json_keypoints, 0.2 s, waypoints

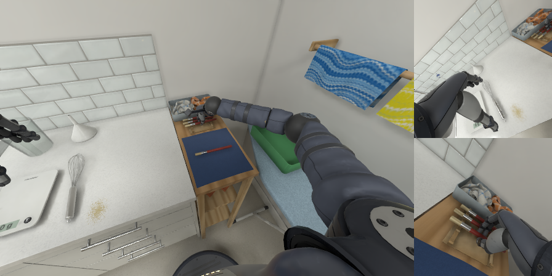R 711 -208 940, 14 0 -99, 99 0 14, 8, tips 15 36 124, 23 58 125, 6 59 124, -10 42 57, -21 41 52. L 434 277 1201, 0 0 -100, -100 0 0, 96, tips 15 12 123, 21 -106 124, 4 -106 125, -13 -107 122, -28 -104 102. Base. Head -20 46. Camera 126 -28 1441, 66 -24 -72, -34 -94 0
{"right": {"points": [694.3, -207.8, 1059.1, 697.2, -208.2, 938.4, 724.6, -208.3, 942.2], "thumb": [15.1, 36.0, 124.1], "index": [23.3, 58.3, 125.0], "middle": [6.3, 58.9, 124.3], "ring": [-10.1, 41.9, 56.7], "little": [-21.4, 40.7, 51.6]}, "left": {"points": [434.1, 277.4, 1320.6, 376.0, 277.2, 1200.6, 492.0, 277.3, 1200.5], "thumb": [15.1, 12.0, 123.1], "index": [21.1, -105.7, 124.2], "middle": [4.0, -106.2, 125.3], "ring": [-12.5, -106.9, 121.5], "little": [-28.1, -104.4, 102.2]}, "base": [0.0, 0.0, 0.000], "head": [-0.350, 0.797]}

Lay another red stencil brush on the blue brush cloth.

{"right": {"points": [693.2, -208.4, 1064.9, 699.9, -208.8, 944.7, 719.7, -208.8, 947.5], "thumb": [16.2, 46.1, 120.8], "index": [22.6, 53.8, 124.2], "middle": [6.1, 55.8, 123.1], "ring": [-10.5, 42.2, 56.5], "little": [-21.0, 40.9, 51.4]}, "left": {"points": [433.7, 277.6, 1320.6, 375.7, 277.4, 1200.7, 491.7, 277.5, 1200.6]}}
